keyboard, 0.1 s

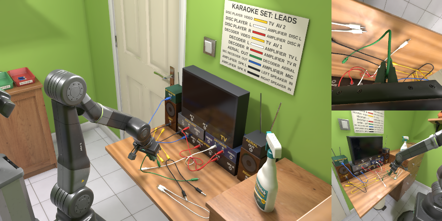R -65 913 1175, 21 91 35, -86 0 51, 4. Base. Camera 1822, 0 49 87, 100 1 0

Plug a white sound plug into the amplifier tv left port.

> a8 f9 s11 z2
